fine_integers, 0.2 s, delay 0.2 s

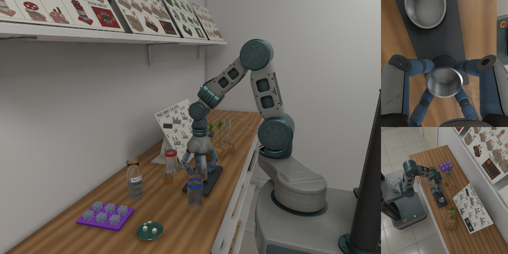R 424 -173 80, 0 0 -100, -50 87 0, 58, tips 0 -39 157, 38 0 157, 0 38 157, -39 0 157. Base. Camera 148 696 564, 32 -90 -31, -94 -33 -2
42372,-17321,7995,-8142,30334,52,5778,0,-3861,15656,3784,0,15663,0,3817,15675,-3903,0,15656,0,0,0

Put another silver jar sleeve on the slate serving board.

42494,-17243,4723,-8138,30335,44,4331,0,-2880,15350,2192,0,15131,0,2124,15133,-2316,0,15102,1,0,-1
